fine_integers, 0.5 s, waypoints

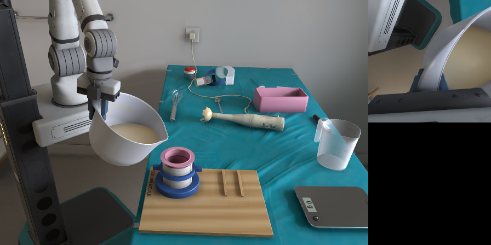R -4 -339 227, -10 12 -99, 63 -76 -15, 24. Base. Camera -373 -1160 701, 57 66 -49, 76 -65 2
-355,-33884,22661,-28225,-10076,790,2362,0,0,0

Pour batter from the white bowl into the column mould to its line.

-8,-34395,23409,-28375,-9985,755,46,6,0,0
